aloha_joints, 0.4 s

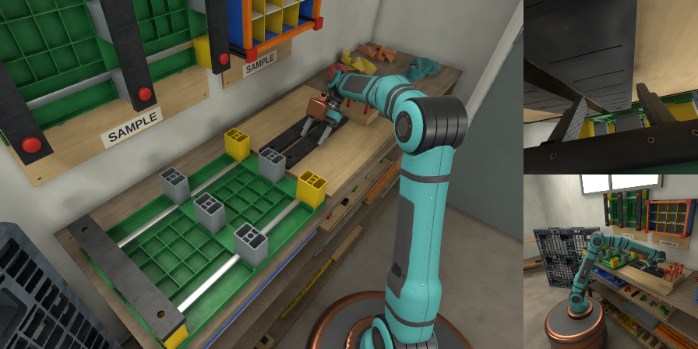R joints 35 21 93 33 98 -136, 679 -285 35, -8 71 -70, -99 -11 0, 69. Camera 88 510 788, 53 -48 -70, -67 -74 1
[0.610, 0.363, 1.632, 0.578, 1.711, -2.375, 0.62]

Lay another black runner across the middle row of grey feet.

[0.610, 0.367, 1.642, 0.576, 1.697, -2.383, 0.62]
